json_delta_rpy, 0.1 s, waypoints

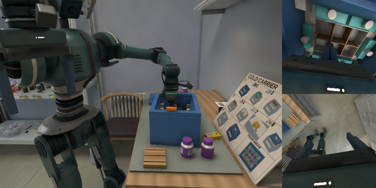R 354 -325 350, 0 0 -100, 0 -100 0, 110. L 413 226 93, 0 1 -100, 30 -95 -1, 2. Base. Camera 676 -506 445, -48 82 -31, 87 49 -5

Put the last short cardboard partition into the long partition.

{"left": {"position": {"x": 0.0, "y": -0.4, "z": -11.9}, "rotation": {"roll": -0.8, "pitch": 0.1, "yaw": 0.3}, "grip": 0.00}, "base": {"forward": -0.2, "left": 0.1, "turn_left": 0.0}}
